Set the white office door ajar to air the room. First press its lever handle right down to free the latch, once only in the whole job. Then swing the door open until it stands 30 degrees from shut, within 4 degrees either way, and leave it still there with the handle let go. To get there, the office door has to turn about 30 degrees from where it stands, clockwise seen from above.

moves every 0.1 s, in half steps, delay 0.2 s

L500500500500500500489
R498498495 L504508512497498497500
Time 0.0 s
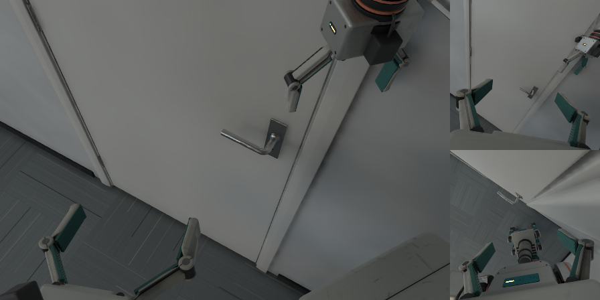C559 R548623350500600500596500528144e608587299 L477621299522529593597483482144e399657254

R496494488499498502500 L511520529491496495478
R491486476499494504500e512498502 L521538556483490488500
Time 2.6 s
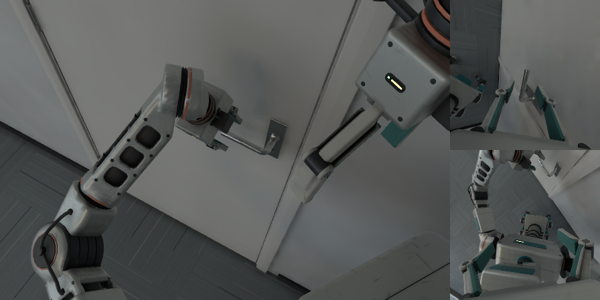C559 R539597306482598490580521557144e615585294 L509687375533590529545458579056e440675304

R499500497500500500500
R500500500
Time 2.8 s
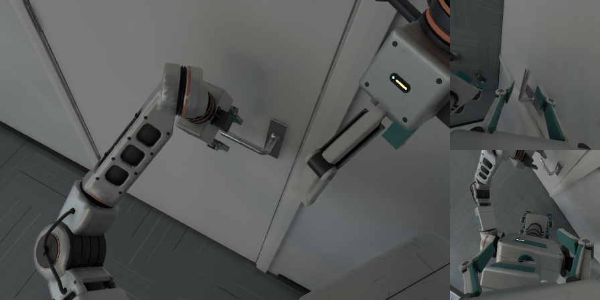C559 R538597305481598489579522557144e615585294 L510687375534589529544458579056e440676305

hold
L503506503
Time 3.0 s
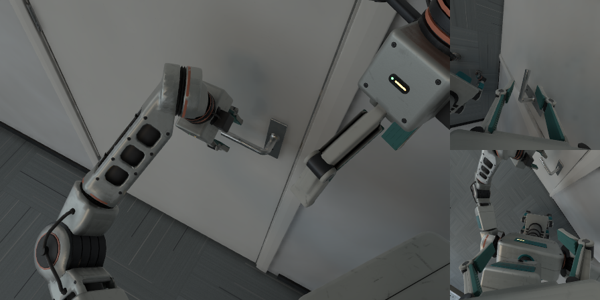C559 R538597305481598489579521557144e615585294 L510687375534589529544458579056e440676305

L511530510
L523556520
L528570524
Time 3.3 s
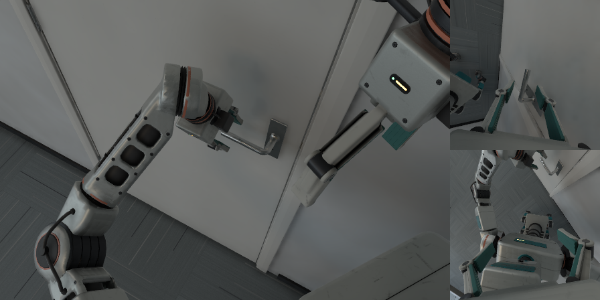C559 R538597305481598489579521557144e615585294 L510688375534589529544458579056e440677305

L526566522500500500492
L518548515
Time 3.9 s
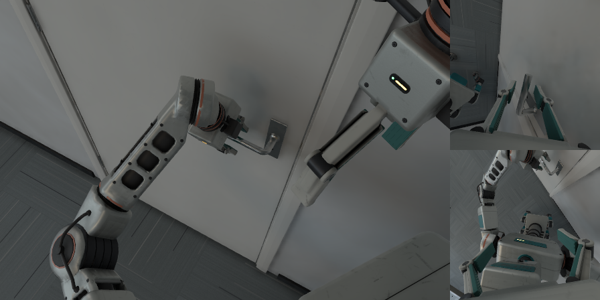C559 R538597305481598489580521557144e615585294 L515701379534590529544458579048e444684306

L500500500500500500460
L500500500500500500460
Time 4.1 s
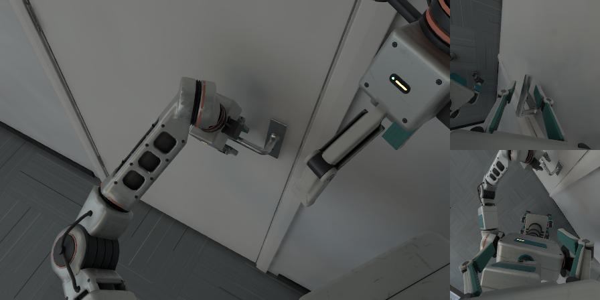C559 R539597305481598489580521557144e615585294 L515701379534590529544458579048e444684306

L500500500500500500466
hold
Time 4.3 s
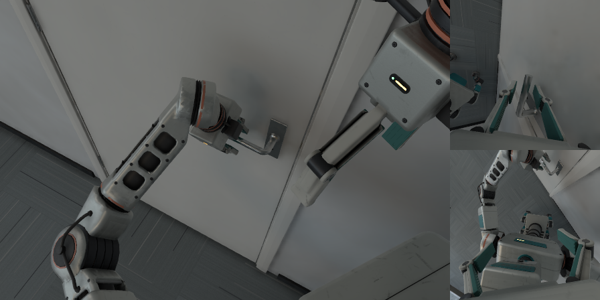C559 R538597305481598489580521557144e615585294 L515701379534590529544458579022e444684306

L501500503500498500500
hold
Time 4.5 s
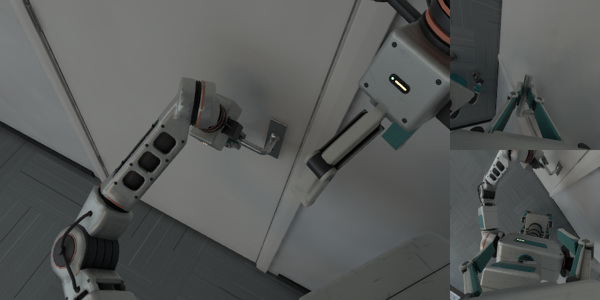C559 R538597305481598489580521557144e615585294 L515701379534589529544458579015e444684306

hold
hold
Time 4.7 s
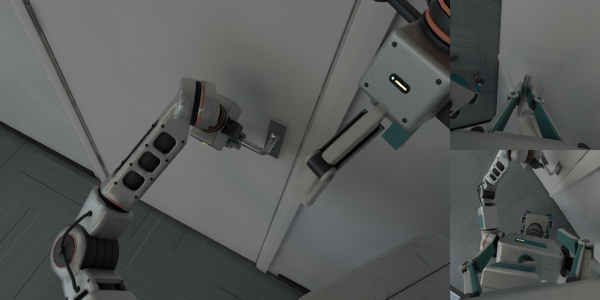C559 R538597305481598489580521557144e615585294 L515701379534590529545458579015e444684306

L502508501492496487500
L502518501486496474500
L504526499479496463500
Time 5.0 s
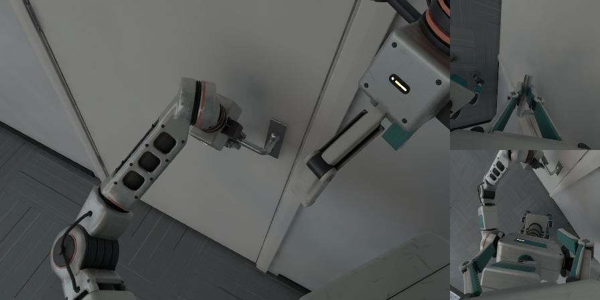C559 R538597305481598489580521557144e615585294 L515701379534590529545458579015e444685306

L507528498478496461500
L510526497478496461500
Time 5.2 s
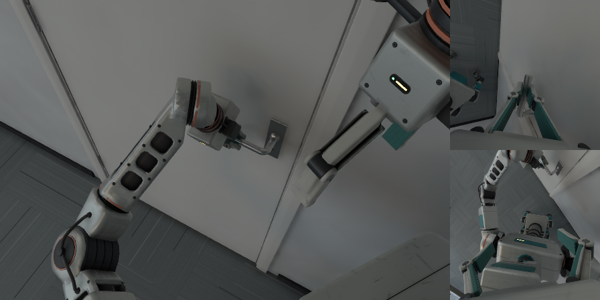C559 R538597305481598489580521557144e615585294 L515703379542587525542458580015e444689305

L510526495478496461500
L513526494475496462500
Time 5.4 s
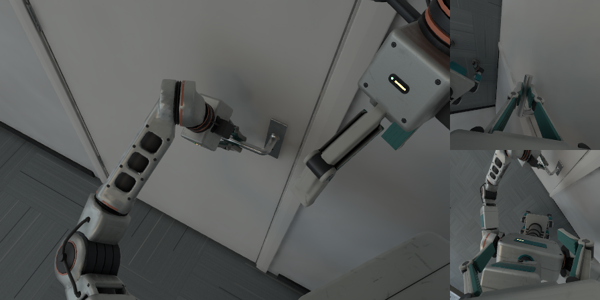C559 R538597305481598489580521557144e615585294 L516705379552583519537458583015e444694304

L515526494475496462500
L517524493475496462500
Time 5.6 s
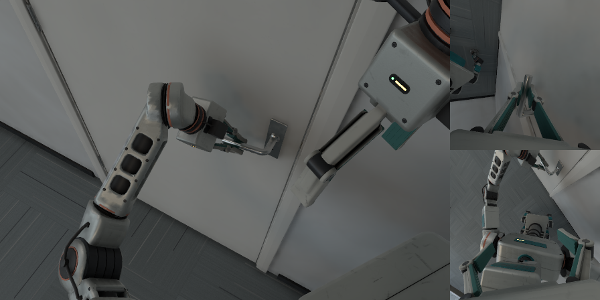C559 R538597305481598489580521557144e615585294 L516708379561578515532459585015e445699302

L518522491476496460500
L520522490475498462500
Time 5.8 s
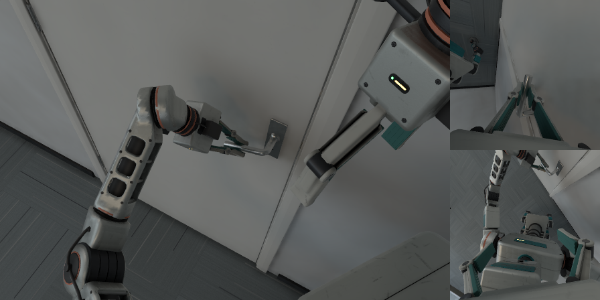C559 R538597305481598489580521557144e615585294 L517710378569572510528461588015e446703301

L520520490474498464500
L515512493481498475500
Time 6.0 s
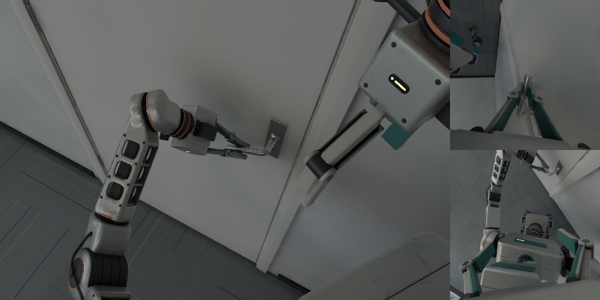C559 R538597305481598489580521557144e615585294 L518711378575566507524463590015e446705301

L510506495
L510506495491498495500
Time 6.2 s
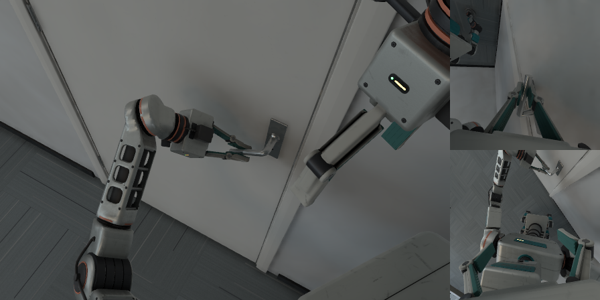C559 R538597305481598489580521557144e615585294 L519713377582557503521466592015e448709300

hold
hold
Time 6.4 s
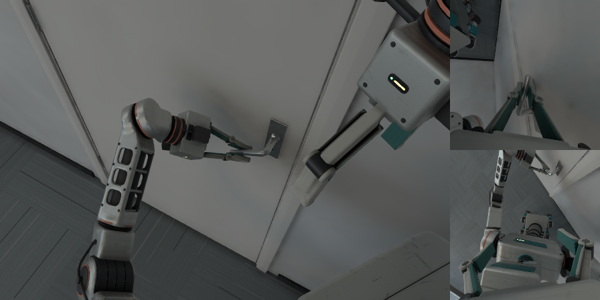C559 R538597305481598489580521557144e615585294 L519713377585553502518467593015e449711299

L503506486494500500500
L496504475494504500500
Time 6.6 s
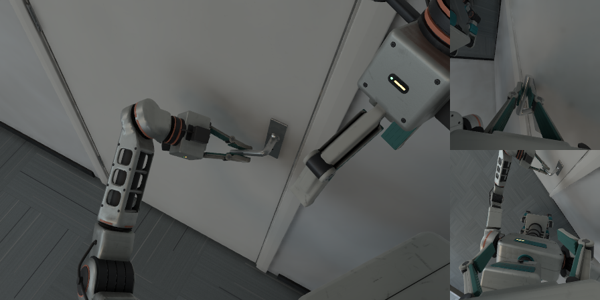C559 R538597305481598489580521557144e615585294 L520713377585553502518467593015e449711299

L476504454496508505500
L457500433499512508500
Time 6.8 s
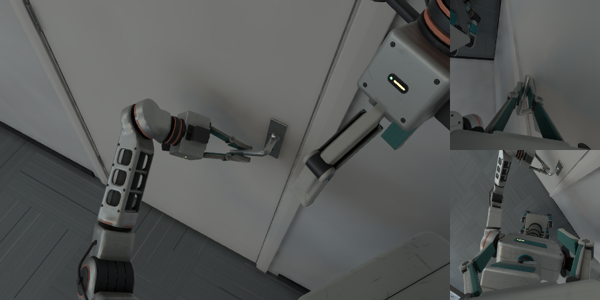C559 R538597305481598489580521557144e615585294 L519713377585552502518467593015e448711299

L438498415502516513500
L424494406505518516500
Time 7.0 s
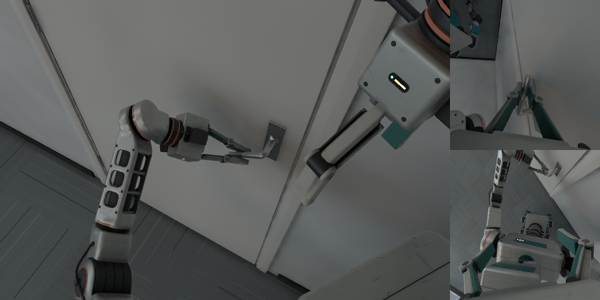C559 R538597305481598489579522557144e615585294 L517713373585553499522467592015e444711297

L412488404509520522500e416480450
L403484406514520526500
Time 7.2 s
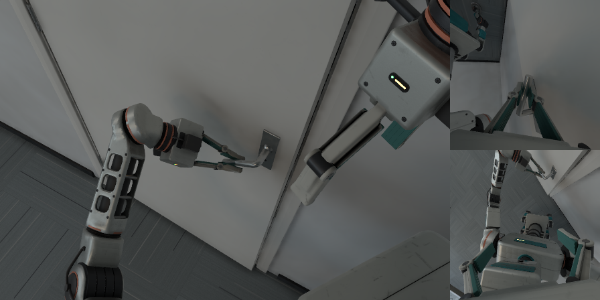C559 R539597305481598489579522557144e615585294 L512713366583556496528466590015e438711293

L399482411519520530500
L396480416521518531500
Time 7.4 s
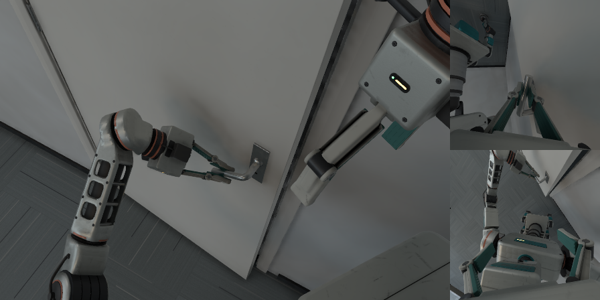C559 R538597305481598489579522557144e615585294 L504712358578562493536464586015e431708289

L392478419523518531500
L391476423524518529500
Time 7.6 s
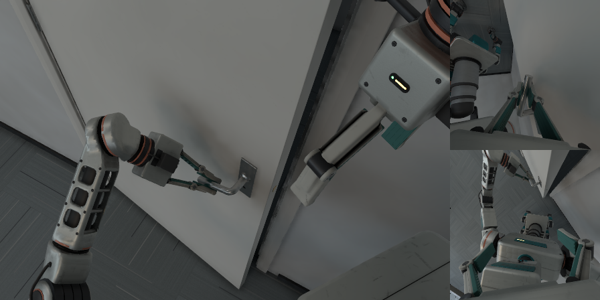C559 R538597305481598489579522557144e615585294 L496710351573568493544461581015e423704284

L388476426526518530500
L387476428526518528500e429446417
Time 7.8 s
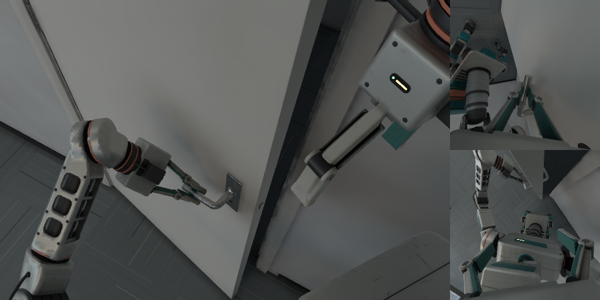C559 R539597305481598489579522557144e615585294 L489709346568573494551460576015e419702281

L384474431529518527500
L387474436528518524500
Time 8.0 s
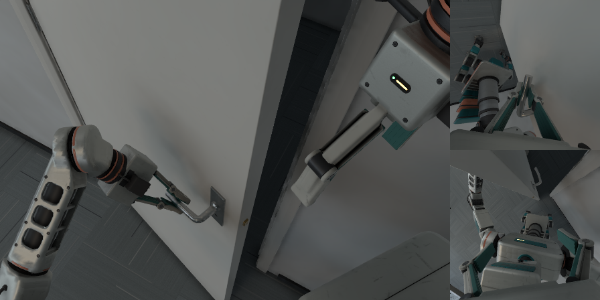C559 R539597305481598489579522557144e615585294 L478706338559581497561458567015e409694271

L396478445526514522500
L413482458521512518500
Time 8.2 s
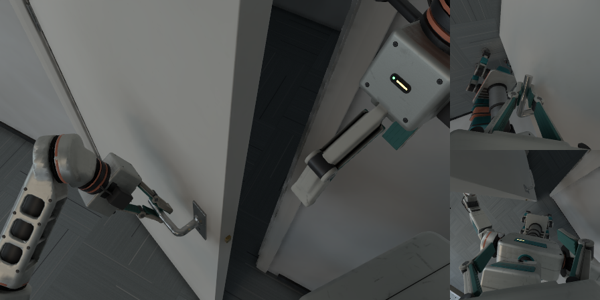C559 R539597305481598489579522557144e615585294 L471705334554584499567457561015e406692267

L436488470513506511500
L457494483506502506500
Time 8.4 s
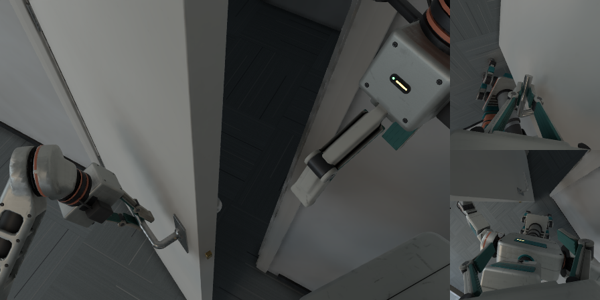C559 R538597305481598489580522557144e615585294 L462703329549587504573457553015e402688259

L477498492
hold
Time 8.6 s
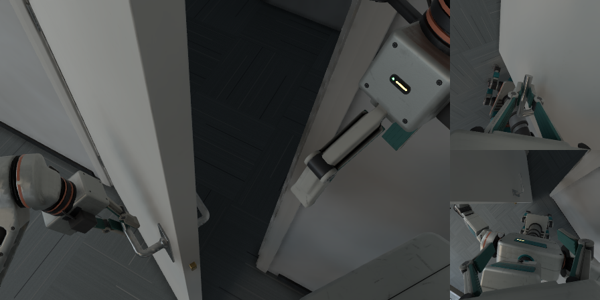C559 R538597305481598489579522557144e615585294 L455702325545589507577457547015e399685252

hold
hold
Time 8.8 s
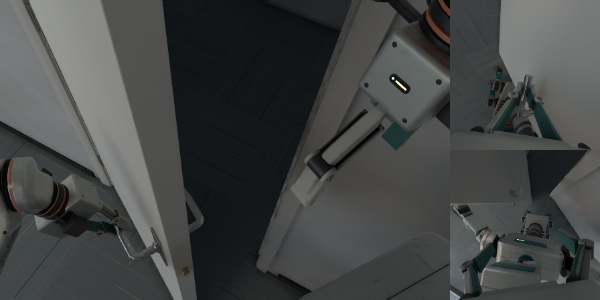C559 R538597305481598489579521557144e615585294 L453702324545589506578457546015e398685251

L497498503498496499540
hold
hold
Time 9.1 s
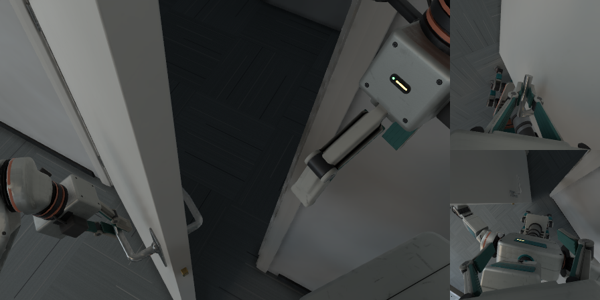C559 R539597305481598489579521557144e615585294 L453702324545589506578458546015e398685251

hold
L500500500500498500500
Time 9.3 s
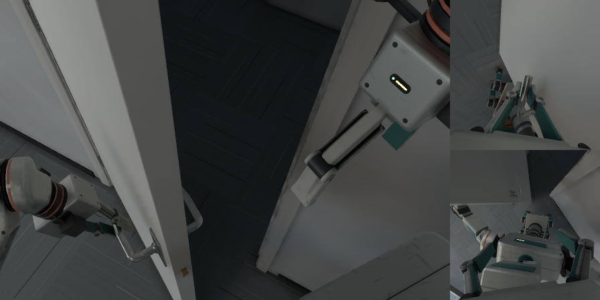C559 R538597305481598489580521557144e615585294 L453701324545589506578458547043e398684251

hold
L496494499
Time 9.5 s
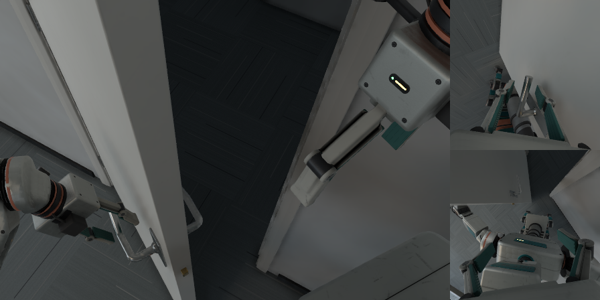C559 R539597305481598489580521557144e615585294 L453701324545589507577458547055e398684251

L491484497
L479460493
